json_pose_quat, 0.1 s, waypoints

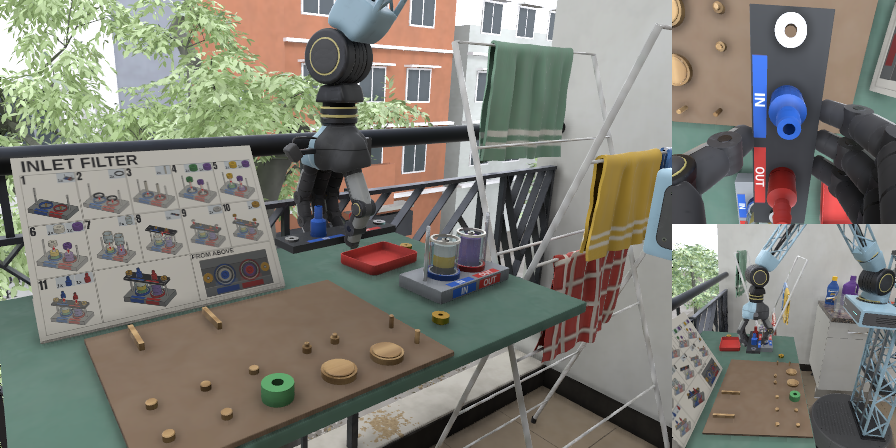R 635 291 152, -1 -1 -100, 99 12 -1, 52, tips 0 -38 175, 30 37 178, 0 37 178, -30 37 178. Base. Camera -64 698 386, 83 -48 -27, -50 -87 2
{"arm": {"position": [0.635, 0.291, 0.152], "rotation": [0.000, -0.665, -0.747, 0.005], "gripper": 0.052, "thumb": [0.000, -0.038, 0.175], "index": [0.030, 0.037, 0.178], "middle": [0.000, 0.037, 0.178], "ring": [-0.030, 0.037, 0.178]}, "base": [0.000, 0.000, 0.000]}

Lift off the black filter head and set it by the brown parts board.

{"arm": {"position": [0.635, 0.326, 0.146], "rotation": [0.001, -0.655, -0.756, 0.003], "gripper": 0.037, "thumb": [0.000, -0.010, 0.166], "index": [0.030, 0.020, 0.174], "middle": [0.000, 0.021, 0.174], "ring": [-0.030, 0.020, 0.174]}}
